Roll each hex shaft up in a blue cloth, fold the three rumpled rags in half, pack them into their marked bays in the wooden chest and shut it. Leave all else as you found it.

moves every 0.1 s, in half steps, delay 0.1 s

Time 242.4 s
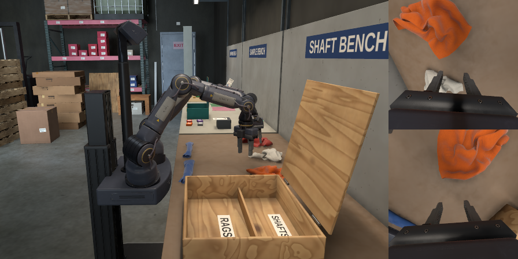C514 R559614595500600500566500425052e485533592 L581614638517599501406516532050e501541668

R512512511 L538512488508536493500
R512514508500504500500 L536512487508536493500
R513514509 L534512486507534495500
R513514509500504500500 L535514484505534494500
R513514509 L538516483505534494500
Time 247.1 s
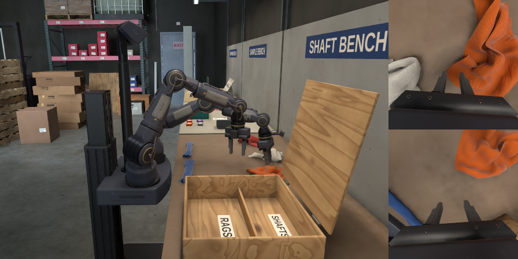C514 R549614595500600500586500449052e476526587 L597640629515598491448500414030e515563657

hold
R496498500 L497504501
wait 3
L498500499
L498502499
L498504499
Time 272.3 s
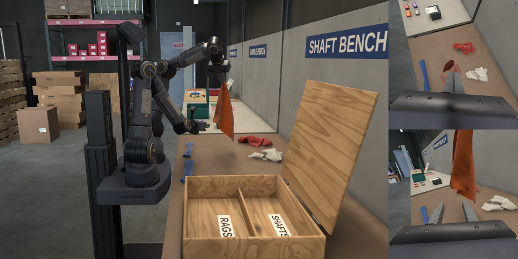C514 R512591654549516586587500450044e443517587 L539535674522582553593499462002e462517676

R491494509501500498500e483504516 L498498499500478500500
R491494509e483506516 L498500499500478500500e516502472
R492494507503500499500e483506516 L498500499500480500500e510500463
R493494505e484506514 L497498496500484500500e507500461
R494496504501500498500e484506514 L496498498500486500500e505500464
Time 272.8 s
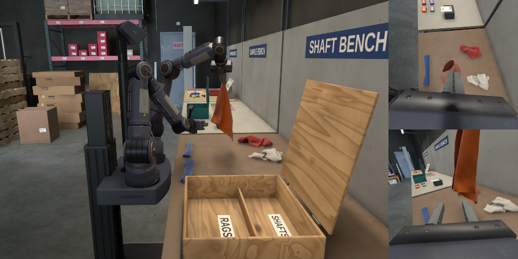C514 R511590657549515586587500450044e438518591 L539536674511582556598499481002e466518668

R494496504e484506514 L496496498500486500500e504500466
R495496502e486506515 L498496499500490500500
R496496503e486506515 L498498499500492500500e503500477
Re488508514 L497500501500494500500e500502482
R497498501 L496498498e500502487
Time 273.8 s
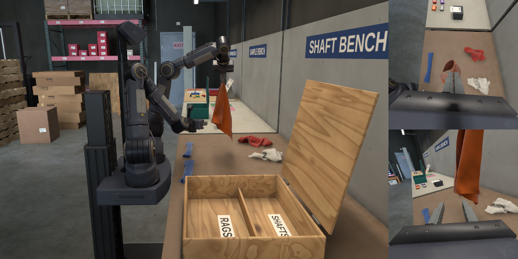C514 R510589658549515586587500450044e433519595 L539535674505582557600500491002e467518661

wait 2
R496498498503500499490
hold
R500498496500500500500
R501498494500498500500 L498498499500502500500
R503498490500496500500 L498498499500506500500
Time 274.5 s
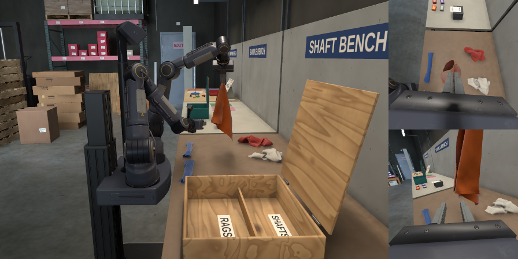C514 R510589657549514586587500450034e434519595 L539535674505582557600500491002e467518661

R505498489500494500500 L496498498501508498500
R506498488500494500500 L496498498501510498500
R507498486500494500500 L499498497500510500500
R508498484500492500500 L498500499500512500500
R512498481500490500500 L498500499500514500500
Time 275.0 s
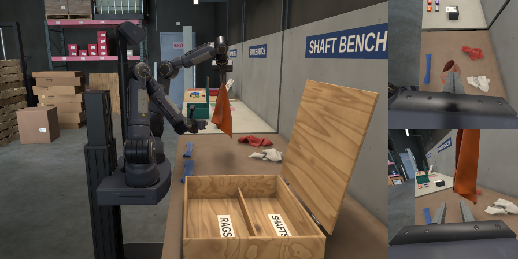C514 R512589655545514588589500455034e440518593 L539535674510582556598500483002e464517663

R512498481500490500500 L496498498500516500500
R514498482500490500500 L496498498500518500500
R514500480500488500500 L496498498500518500500
R516500481501488498500 L498498499500520500500
R515498483500488500500 L498498499500520500500
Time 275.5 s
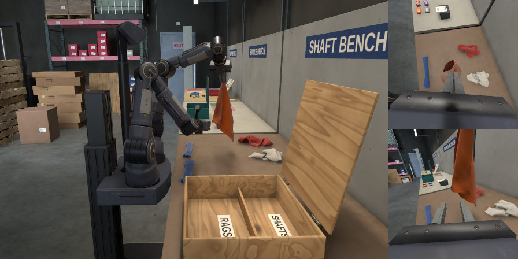C514 R516589650536514592593500464034e449518591 L539535674519582554595500468002e459516668

R515498488500488500500 L497498501501520498500
R515498488500486500500 L496498498501520498500
R516500490500486500500 L496498498500522500500
R517500493500486500500 L496498498500522500500
R515498497500488500500 L498498499500520500500
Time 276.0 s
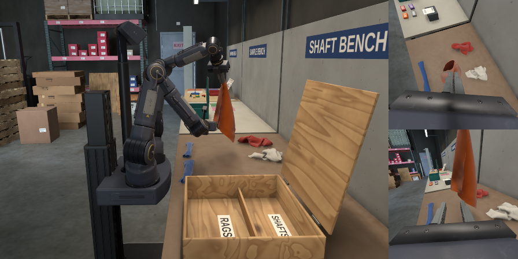C514 R520589647525514596597500475034e457520590 L539535674529582550587499451002e454515673

R514498498500488500500 L498500499500520500500
R516498499500488500500 L498498499500520500500
R515500501500488500500 L496498498500520500500
R513498505501488498500 L496498498500518500500
R511498505501490498500 L498498499500516500500
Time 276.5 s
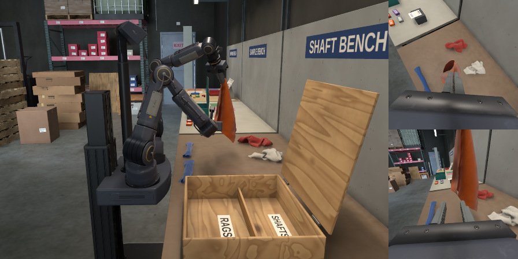C514 R525589647514514598599500486034e465523592 L539535674537582544577500436002e450515678

R512500504500492500500 L498498499500516500500
R510500503500492500500e518512514 L498498499500514500500
R507498504500492500500 L496498498500512500500
R507498504500494500500 L496498498500510500500
R505498503500494500500 L496498498500508500500
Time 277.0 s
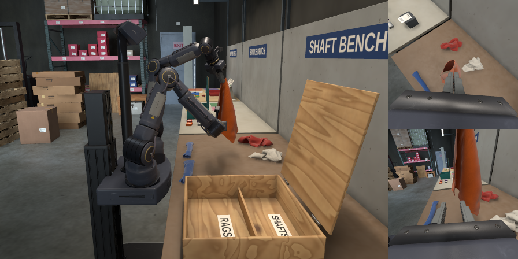C514 R528589649506514599600500494034e469525594 L539535674542582539568500427002e447515681

R504498502 L498498499500508500500
R502498501500498500500
hold
L497500496501502498500
hold
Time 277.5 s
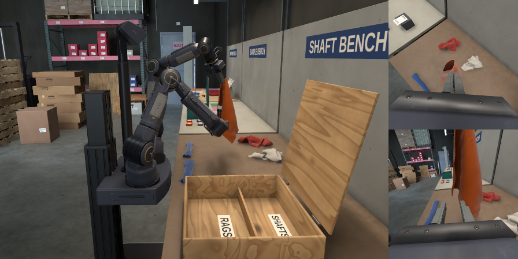C514 R529589649504514599600500496034e470526594 L539535674544582537565500424002e446515682

R498498499 L496498498
hold
hold
hold
hold
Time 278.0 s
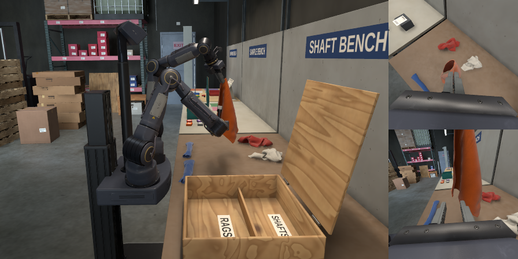C514 R529589649504514599600500496034e470526594 L539535674544582537564500423002e446515683

hold
hold
hold
L497498496
hold
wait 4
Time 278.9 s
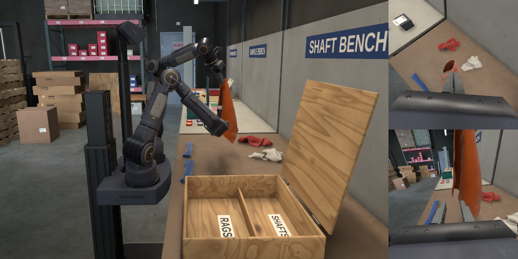C514 R529589649504514599600500496034e470526594 L539535674544582537564500423002e446515683

hold
hold
hold
hold
hold
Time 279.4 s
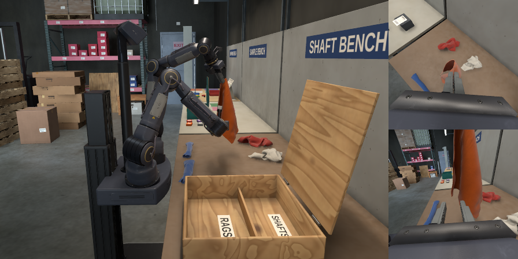C514 R529589649504514599600500496034e470526594 L539535674544582537564500423002e446515683

hold
hold
hold
R498500517
R499500538
R499502546
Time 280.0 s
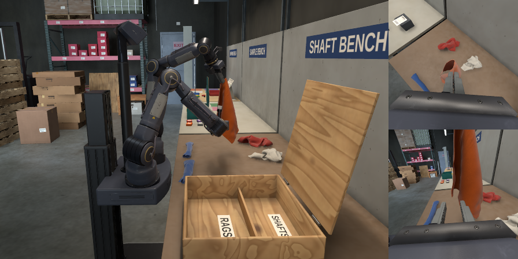C514 R529589653504514599600500496034e470526596 L539535674544582537564500423002e446515683

R499502542
R499502538
R498500535e496510521
R498500530e496510521
R499498529
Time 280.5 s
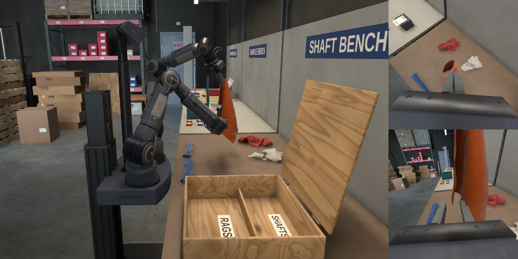C514 R529589663504514599600500496034e469529601 L539535674544582537564500423002e446515683

R498498526
R499500524
R498500521
R499500520
R498498517
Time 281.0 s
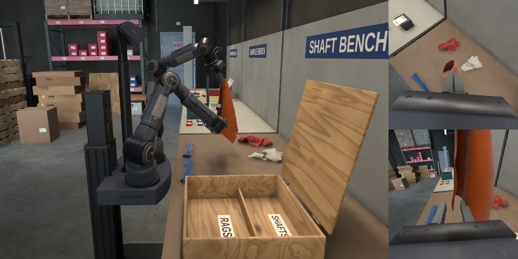C514 R529590670504514599600500496034e469530603 L539535674544582537564500423002e446515683

R499498515
hold
hold
hold
R498498499
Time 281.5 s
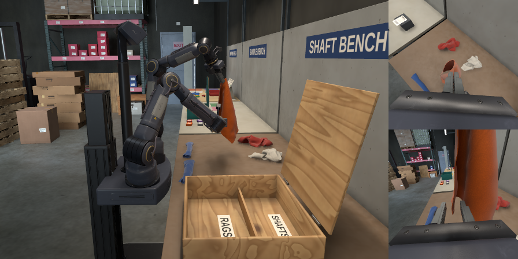C514 R530590672504514599600500496034e469530604 L539535674544582537564500423002e446515683

hold
R498498499500498500466
hold
hold
hold
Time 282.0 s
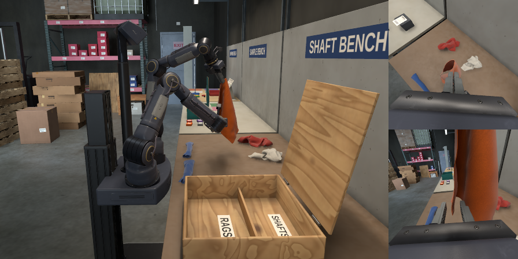C514 R530590672503514599600500497018e469530604 L539535674544582537564500423002e446515683

hold
hold
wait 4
R497498496
R496498494498500499500 L497500496499498502500
R497498487 L496500495
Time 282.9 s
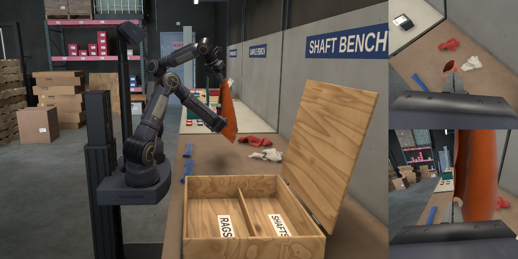C514 R529590672503515599600500497002e469530604 L539535674544582537565500424002e447515682

R497498483496500500500 L496500495496496503500
R496498478493500501500 L495500493495496504500
R495498475491500500500e488490494 L495502493495494504500
R496498469489500499500e486490493 L494502490495494506500
R495496466488500501500e486488488 L494504490495492506500
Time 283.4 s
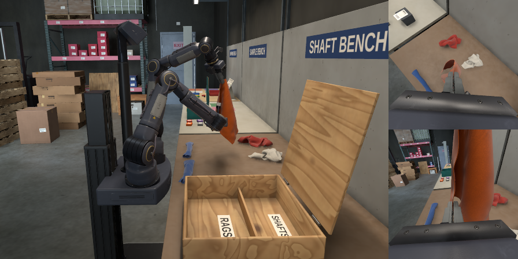C514 R529590666503521598600500497002e466528602 L538536673539585535568499427002e448515680

R496494460486500502500e484484483 L493504487494492508500
R495494457484500501500 L493506487491490509500
R493494452482500500500 L491506487491490509500
R492494449482498500500 L491508487491488509500
R493492447482498500500 L490510484488488510500
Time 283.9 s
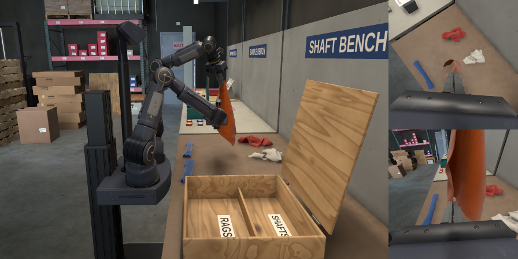C514 R528588655503535594600500497002e462523596 L537538670529590532574500433002e452515677

R494492445479500501500e479486485 L491512482486486511500
R493490443477500502500e476488485 L489512481486486511500
R493488440477500502500e475488483 L488514480486484511500
R493488438478498500500e478488482 L487516478486484511500
R493488438476498499500e479490485 L488516476486484511500
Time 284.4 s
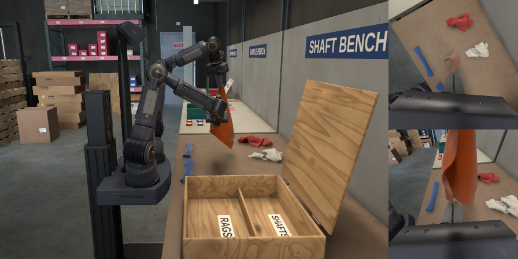C514 R527586640502552585600500497002e456520591 L535542665517596523583499444002e456515674

R493486436473498500500e480490487 L488518476483484511500
R493486436474500502500e480492490 L488518476481484511500
R494484436474500502500e481494493 L487518473482484509500
R494484436473500500500e485496494 L486520470482482509500
R493484438473498500500e486496497 L486522470482482509500
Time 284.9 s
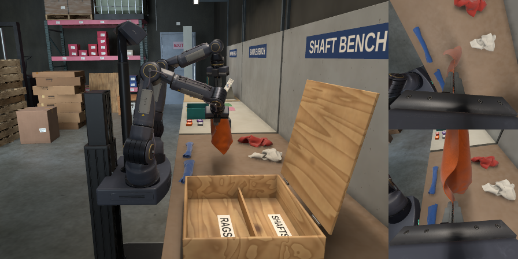C514 R526583623502571570600500498002e450518588 L532547658505599509590499457002e458516673

R493484440473498500500e489498499 L487522473480484508500
R493482440473498500500e490500502 L488522471480484508500
R493482440475500501500e492500503 L486520470480482508500
R493482443475500501500e495502504 L487522469481482506500
R494482445475498501500e497502505 L488522471482484504500
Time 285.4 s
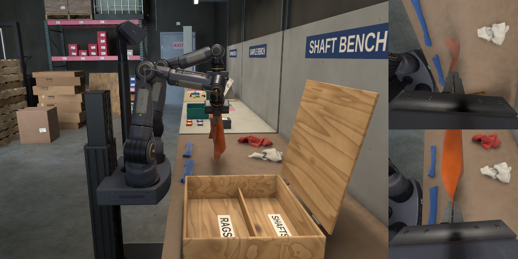C514 R524578607501585552600500498002e447517588 L529554651498600492596500471002e457516675

R495482448475498501500 L488522471482484504500
R494482450477500502500 L488520471482486504500
R496482451478500500500 L486522470482486504500
R495482453478498500500 L487522469483486503500
R495484457479498501500e503504513 L488520471484486501500
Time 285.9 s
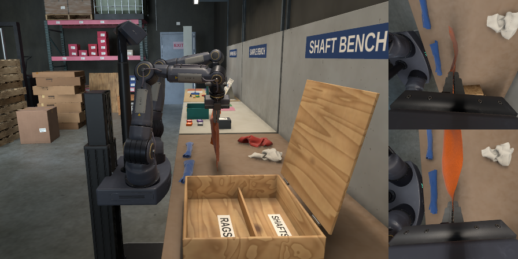C514 R524574594500594533600500499002e446517589 L526560643496597476599500484002e454516678

R495484461481500502500 L491518473484488501500
R495484466482500500500 L490518475486488502500
R497486467483500498500 L489516477487490503500
R497486471485498499500 L491514478488490501500
R496488473487500500500 L492514480489490499500
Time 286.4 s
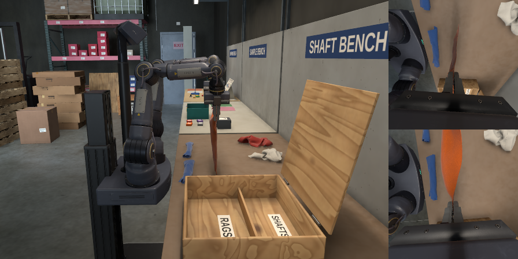C514 R523570585500598518600500500002e446518591 L524565637498593464600500494002e451516681

R498490479488500501500 L493512483491492500500
R497490480491500500500 L492508485493494501500
R497492485493500501500 L494508486494496499500
R497494487494500499500 L497506489496496498500
R497496492496500500500e504504509 L496504494497496501500
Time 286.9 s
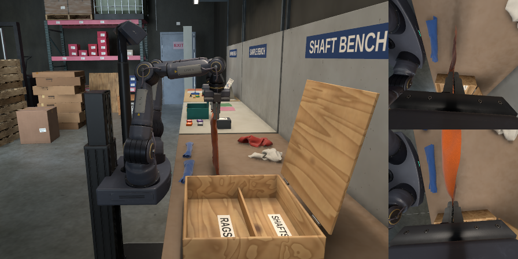C514 R523568581500600510600500500002e447518592 L523568633500591458600499499002e449516683

R498496495 L497500496497498501500
hold
hold
hold
hold
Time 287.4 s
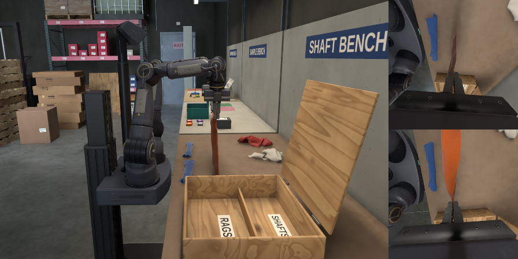C514 R523568580500600509600500500002e447519592 L523568633500590457600500500002e449516683

hold
hold
hold
hold
hold
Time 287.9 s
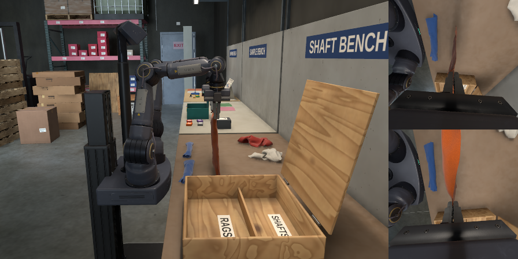C514 R523568580500600509600500500002e447519592 L523568633500590457600500500002e449516683

hold
hold
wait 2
R497500496 L497500501
R498500495 L496500503
R496498494 L497500505
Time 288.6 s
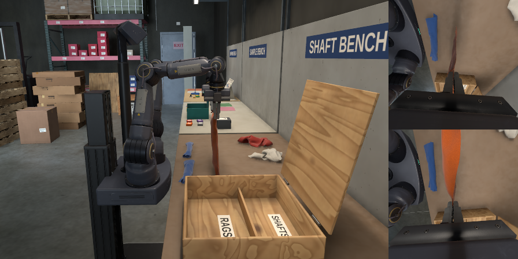C514 R523568580500600509600500500002e447519592 L523568633500590457600500500002e448516683

R496498494 L497498505
L498498504503500499500
hold
hold
hold
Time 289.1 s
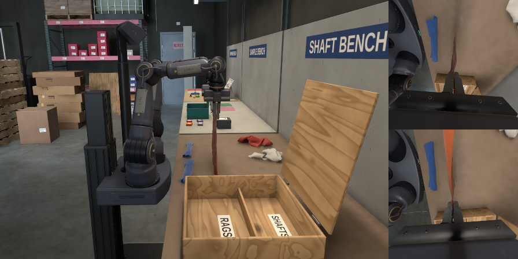C514 R523568579500600509600500500002e447518592 L523568634500591458600499500002e448516683

hold
hold
hold
hold
hold
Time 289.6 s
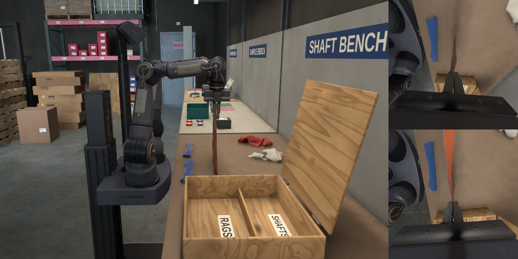C514 R523568579500600509600500500002e447518592 L523568634501591458600499500002e448516683

hold
hold
hold
hold
hold
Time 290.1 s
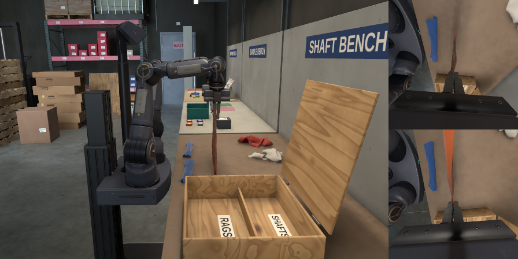C514 R523568579500600509600500500002e447518592 L523568634501591458600499500002e448516683

R505510498 L503510499
R513522497 L509522500
R518528496 L515528501
R519526498 L520526501
R521526498 L522526500
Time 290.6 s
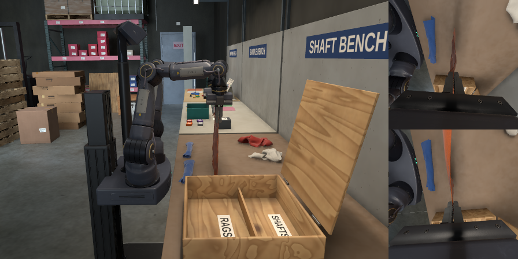C514 R526573579500600509600500500002e451519592 L526573634500591458600500500002e451516682

R525528499e529510513 L527528500
R530528498 L530528499
R531528500 L531528500
R532530499 L534528499
R534528499 L534528499
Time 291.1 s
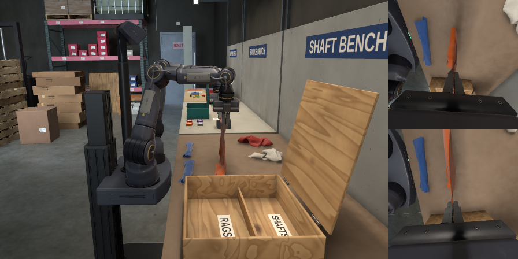C514 R535581579500600509600500500002e459522594 L535581634500591458600500500002e459516677

R534528499 L536530500
R537528499 L537530499
R537530499e542522510 L537528499
R537528499 L537528499
R536528500 L536528500
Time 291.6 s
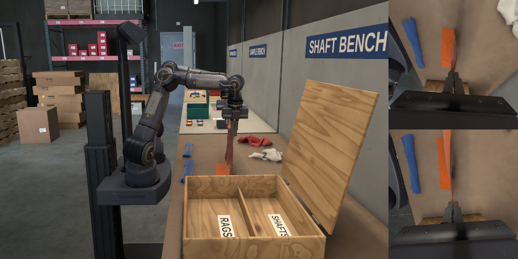C514 R544589579500600509600500500002e470526596 L545589634500591458600500500002e469519672

R536526500 L536526500
R534528499 L534526499
R534526499 L534526499
R532524499 L532524499
R530524498 L530524499
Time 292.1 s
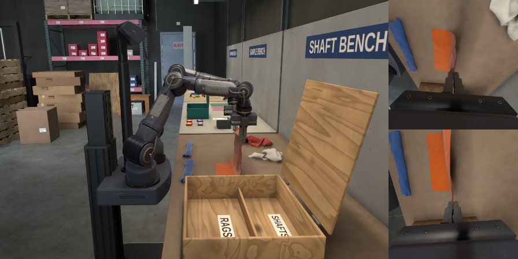C514 R554596579500600509600500500002e479531595 L554596635500591458600500500002e478523669

R530524499e534524504 L530524499
R530522499 L530522499
R530522499 L530522499
R528522498 L528522498
R527522500 L527522500
